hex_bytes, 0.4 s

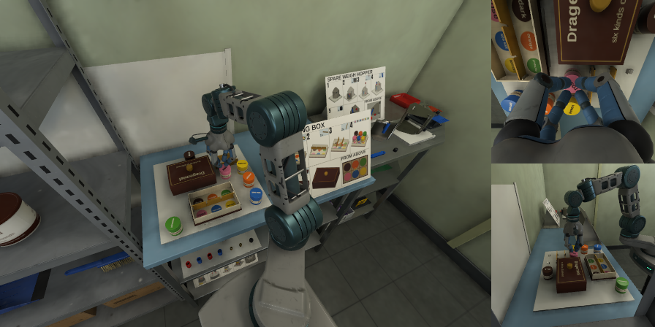R -95 573 575, -1 100 -1, 39 1 92, 17, tips 0 -18 158, 18 0 157, 0 18 157, -18 0 157. Base. Camera 672, 0 71 70, 100 -1 0

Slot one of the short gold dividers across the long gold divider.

8F6BE98297DC7ED81AE5D800800800800800800800800800800800800800800800
